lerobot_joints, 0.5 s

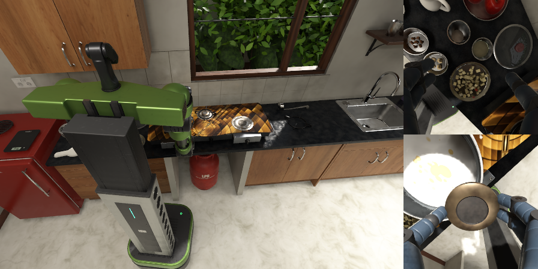R joints -6 15 125 34 -110 146, 499 -118 1050, -1 0 -100, -49 -87 1, 68, tips 0 -41 144, 12 44 147, -12 43 147. L joints 36 4 134 39 -99 130, 463 400 1050, 27 12 -95, 84 -51 17, 100, tips 0 59 145, 12 -58 147, -12 -58 147. Torso joints 648. Base. Camera -593 -400 1982, 70 8 -71, 10 -100 -1
{"right_j1.pos": -6.2, "right_j2.pos": 15.2, "right_j3.pos": 124.6, "right_j4.pos": 33.5, "right_j5.pos": -110.2, "right_j6.pos": 146.1, "right_grip.pos": 54, "right_thumb_x.pos": 0.0, "right_thumb_y.pos": -41.3, "right_thumb_z.pos": 144.3, "right_index_x.pos": 11.5, "right_index_y.pos": 43.6, "right_index_z.pos": 146.5, "right_middle_x.pos": -11.5, "right_middle_y.pos": 43.2, "right_middle_z.pos": 146.6, "left_j1.pos": 35.7, "left_j2.pos": 4.5, "left_j3.pos": 134.5, "left_j4.pos": 39.2, "left_j5.pos": -98.9, "left_j6.pos": 130.1, "left_grip.pos": 79, "left_thumb_x.pos": 0.0, "left_thumb_y.pos": 59.2, "left_thumb_z.pos": 145.5, "left_index_x.pos": 11.5, "left_index_y.pos": -57.8, "left_index_z.pos": 146.6, "left_middle_x.pos": -11.5, "left_middle_y.pos": -57.9, "left_middle_z.pos": 146.8, "t1.pos": 647.6, "forward.pos": 0.0, "left.pos": 0.0, "turn_left.pos": 0.0}

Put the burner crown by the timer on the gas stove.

{"right_j1.pos": -6.2, "right_j2.pos": 15.2, "right_j3.pos": 124.5, "right_j4.pos": 33.6, "right_j5.pos": -110.3, "right_j6.pos": 146.2, "right_grip.pos": 42, "right_thumb_x.pos": 0.0, "right_thumb_y.pos": -11.7, "right_thumb_z.pos": 137.5, "right_index_x.pos": 11.5, "right_index_y.pos": 18.7, "right_index_z.pos": 142.6, "right_middle_x.pos": -11.5, "right_middle_y.pos": 18.3, "right_middle_z.pos": 142.6, "left_j1.pos": 35.7, "left_j2.pos": 4.4, "left_j3.pos": 134.5, "left_j4.pos": 39.3, "left_j5.pos": -98.8, "left_j6.pos": 130.0, "left_grip.pos": 79, "left_thumb_x.pos": 0.0, "left_thumb_y.pos": 59.1, "left_thumb_z.pos": 145.4, "left_index_x.pos": 11.5, "left_index_y.pos": -57.7, "left_index_z.pos": 146.5, "left_middle_x.pos": -11.5, "left_middle_y.pos": -58.2, "left_middle_z.pos": 146.8, "t1.pos": 647.7, "forward.pos": 35.1, "left.pos": -160.2, "turn_left.pos": 3.1}
